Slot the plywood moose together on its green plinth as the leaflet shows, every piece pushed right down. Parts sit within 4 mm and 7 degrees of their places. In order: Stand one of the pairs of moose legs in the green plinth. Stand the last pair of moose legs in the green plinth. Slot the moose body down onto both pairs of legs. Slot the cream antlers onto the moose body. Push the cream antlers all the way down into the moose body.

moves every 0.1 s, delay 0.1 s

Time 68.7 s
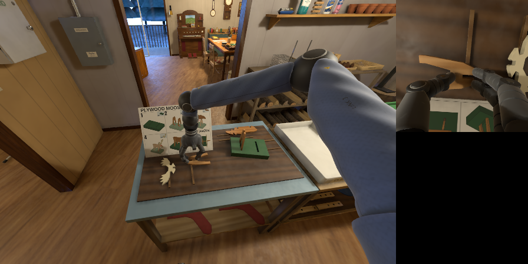C541 R492664384501599490401499484036t500474677i515532678m485532678e586534362 E509541

Rt500525490i500479494m500480494
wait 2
R500491495
R502480490
R506469487501500502500e519483493
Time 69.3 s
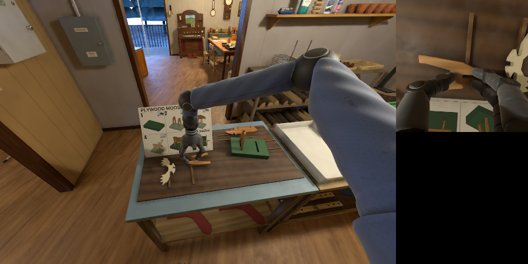C541 R492661382501599489401499484035t500474676i515532678m485532678e587534362 E509541

R510462486501500505500e534479488
R517455486501501510500e552483481
R524452488501501513500e567484473
R530455492501502514500e573482466
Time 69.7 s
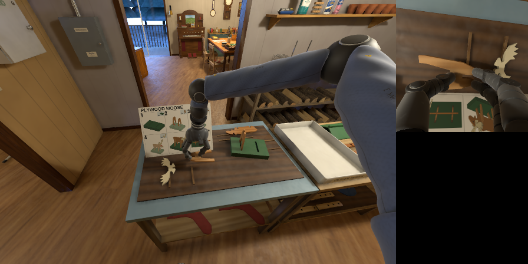C541 R500642377488599492402487485035t500474676i515532678m485532678e609524354 E509541

R531460495501502515500e572490462
R531464498501501515500
R532468501501501515500
R533471502501502516500
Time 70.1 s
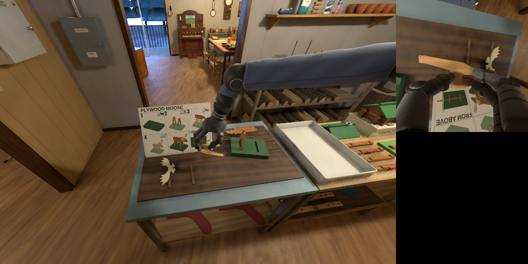C541 R511628376469595495406469486035t500474676i515532678m485532678e632521341 E509541

R535474504501502516500e564518451
R537476506501502516500e559518449
R538477508501503516500
R542479509501504518500
